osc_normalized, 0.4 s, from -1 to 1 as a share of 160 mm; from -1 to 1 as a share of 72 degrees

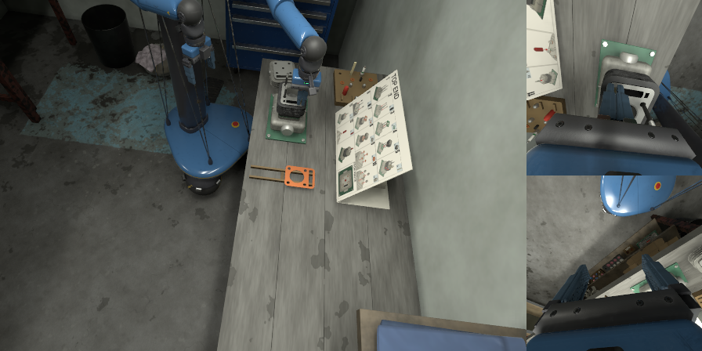R 217 -222 193, 10 0 -99, 0 100 0, 94. L 555 -69 159, 0 0 -100, -86 -51 0, 5. Base. Camera 894 -879 1046, -25 45 -86, 80 59 8

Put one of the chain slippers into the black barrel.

[0.000, 0.000, 0.000, 0.000, 0.000, 0.000, -1.00, -0.003, 0.006, 0.010, 0.000, 0.000, 0.000, 0.69, 0.000, 0.000, 0.000]
